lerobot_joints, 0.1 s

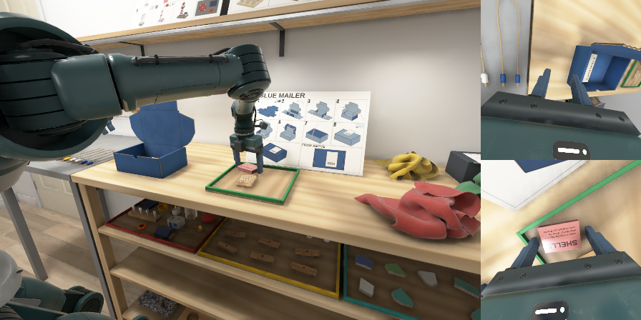R joints 96 38 -119 71 98 -63 48, 586 -296 18, 13 -4 -99, -28 -96 0, 90. L joints 103 66 -103 99 108 -68 31, 491 282 139, 17 -37 -91, -1 -93 37, 40. Torso joints 355. Base. Camera -132 -590 321, 86 39 -34, 40 -91 -3
{"right_j1.pos": 96.5, "right_j2.pos": 38.2, "right_j3.pos": -118.8, "right_j4.pos": 70.9, "right_j5.pos": 97.6, "right_j6.pos": -63.3, "right_j7.pos": 47.6, "right_grip.pos": 82, "left_j1.pos": 102.5, "left_j2.pos": 65.7, "left_j3.pos": -102.5, "left_j4.pos": 99.2, "left_j5.pos": 108.2, "left_j6.pos": -68.1, "left_j7.pos": 31.4, "left_grip.pos": 36, "t1.pos": 355.2, "forward.pos": 0.0, "left.pos": 0.0, "turn_left.pos": 0.0}

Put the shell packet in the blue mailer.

{"right_j1.pos": 96.5, "right_j2.pos": 38.2, "right_j3.pos": -118.8, "right_j4.pos": 71.0, "right_j5.pos": 97.6, "right_j6.pos": -63.3, "right_j7.pos": 47.7, "right_grip.pos": 69, "left_j1.pos": 102.5, "left_j2.pos": 65.7, "left_j3.pos": -102.5, "left_j4.pos": 99.2, "left_j5.pos": 108.2, "left_j6.pos": -68.2, "left_j7.pos": 31.4, "left_grip.pos": 36, "t1.pos": 355.1, "forward.pos": 0.0, "left.pos": 0.0, "turn_left.pos": 0.0}
